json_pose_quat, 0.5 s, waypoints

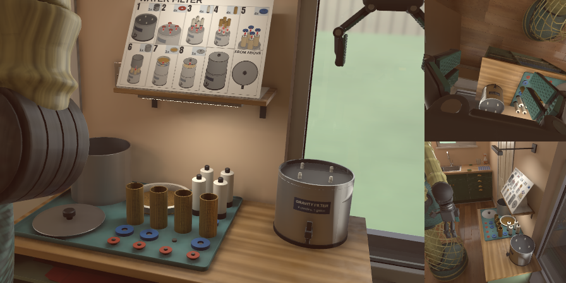R 431 -595 548, 0 0 -100, -3 100 0, 112. Base. Camera -293 -593 631, 89 33 -30, 36 -93 3
{"arm": {"position": [0.431, -0.595, 0.548], "rotation": [0.000, 0.017, -1.000, -0.001], "gripper": 0.112}, "base": [0.000, 0.000, 0.000]}

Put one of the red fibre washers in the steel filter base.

{"arm": {"position": [0.497, -0.567, 0.484], "rotation": [-0.002, 0.316, -0.949, -0.001], "gripper": 0.095}}
